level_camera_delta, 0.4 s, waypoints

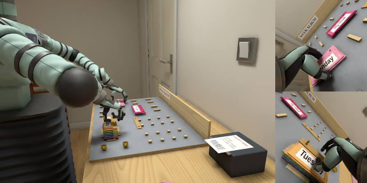R -112 328 721, -2 100 1, 99 1 17, 14, tips 14 19 91, 14 58 92, 5 35 58. L -131 363 1094, 0 100 0, -98 0 -19, 55, tips 13 -6 104, 18 -73 105, 4 -74 105. Base. Camera 392, -1 27 96, 100 4 0

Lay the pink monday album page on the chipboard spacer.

R504489498500500500501t500500500i500501500m500501504 L501493497500500500484t500494500i500503500m500503500 B500500500
